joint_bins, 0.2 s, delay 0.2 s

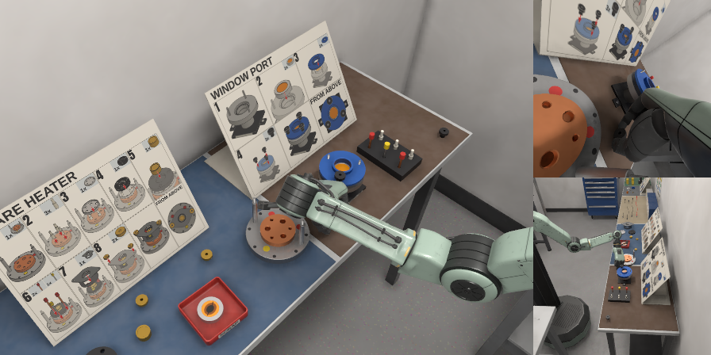R joints -32 32 68 -40 -108 71, 616 189 900, -22 -17 -96, 59 -81 0, 8, tips 20 37 148, 21 76 150, 8 52 79, -13 50 71. Torso joints 716. Camera 90 686 1899, 55 -34 -76, -53 -85 0

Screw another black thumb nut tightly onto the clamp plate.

128 128 139 126 122 120 0 128 128 128 128 128 128 128 130 127 128 129 127 128
